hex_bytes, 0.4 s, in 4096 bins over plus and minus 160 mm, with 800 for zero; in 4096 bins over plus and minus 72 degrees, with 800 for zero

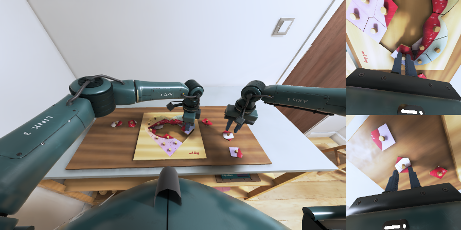R 278 428 344, 0 100 0, -94 0 34, 27. L 73 437 364, 0 100 0, 20 0 98, 11. Base. Camera 497, 0 70 71, 100 0 0

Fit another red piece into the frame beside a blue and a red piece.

805800879800800800C1A7FF7FE864800800800FFF800800800
